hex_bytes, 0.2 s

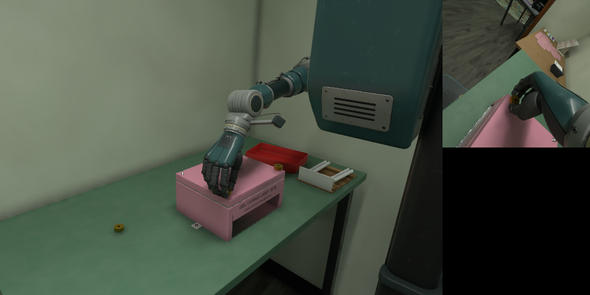R 25 379 690, 1 100 -1, -53 -1 -85, 18, tips 15 30 124, 21 63 125, 4 64 125, -12 58 122, -27 59 109. Camera 1322, 1 36 93, 100 -3 0

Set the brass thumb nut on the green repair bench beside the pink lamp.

800800800800800800F7D800800800800800800800800800800800800800800800
